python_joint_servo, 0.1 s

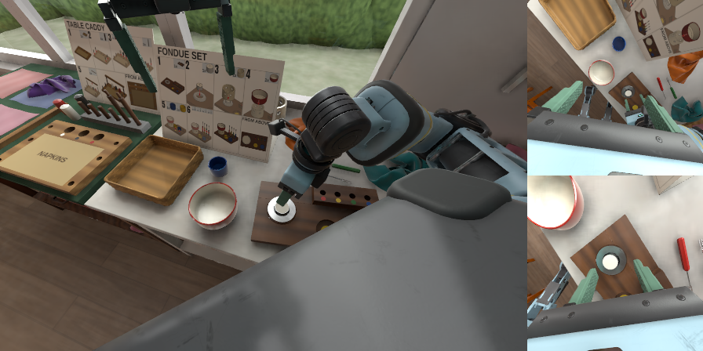R joints 91 51 -58 142 78 -101 50, 363 -180 112, 14 13 -98, 56 -83 -3, 64. L joints 140 -3 -74 63 -77 111 -108, 496 -56 345, 0 0 -100, 0 -100 0, 110. Torso joints 371. Base. Head -26 54. Camera 193 -32 472, 52 -25 -81, -43 -90 0
right.servo_j([1.597, 0.891, -1.015, 2.480, 1.369, -1.760, 0.871])
right.gripper.move(0.064)
left.servo_j([2.446, -0.056, -1.297, 1.102, -1.351, 1.943, -1.893])
left.gripper.move(0.110)
torso.move(0.371)
base.move(0.000, 0.000, 0.000)
head.move(-0.449, 0.949)

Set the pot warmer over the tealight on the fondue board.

right.servo_j([1.609, 0.941, -0.961, 2.471, 1.427, -1.770, 0.987])
right.gripper.move(0.067)
head.move(-0.448, 0.948)
